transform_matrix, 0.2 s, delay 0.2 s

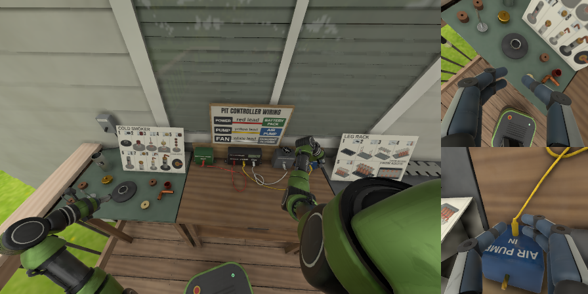R 462 -737 76, -9 -24 -97, 32 91 -25, 25, tips 0 -22 146, 12 20 147, -12 20 146. L 498 367 231, 57 8 -82, 30 -95 12, 23, tips 0 20 145, 12 -20 147, -12 -20 147. Base. Head -17 46. Camera 111 -26 824, 66 -21 -72, -30 -95 0
right matrix: -0.942 0.321 -0.094 0.462 0.334 0.912 -0.237 -0.737 0.010 -0.254 -0.967 0.076; gripper: 0.025; thumb: 0.000 -0.022 0.146; index: 0.012 0.020 0.147; middle: -0.012 0.020 0.146
left matrix: 0.761 0.304 0.572 0.498 0.315 -0.945 0.084 0.367 0.567 0.117 -0.816 0.231; gripper: 0.023; thumb: 0.000 0.020 0.145; index: 0.012 -0.020 0.147; middle: -0.012 -0.020 0.147
base: 0.000 0.000 0.000
head: -0.302 0.801

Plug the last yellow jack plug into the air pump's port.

right matrix: -0.932 0.349 0.098 0.400 0.290 0.880 -0.375 -0.714 -0.217 -0.321 -0.922 0.139; gripper: 0.024; thumb: 0.000 -0.021 0.146; index: 0.012 0.020 0.146; middle: -0.012 0.020 0.147
left matrix: 0.761 0.304 0.573 0.498 0.316 -0.945 0.082 0.368 0.566 0.118 -0.816 0.231; thumb: 0.000 0.021 0.145; index: 0.012 -0.020 0.146; middle: -0.012 -0.020 0.146
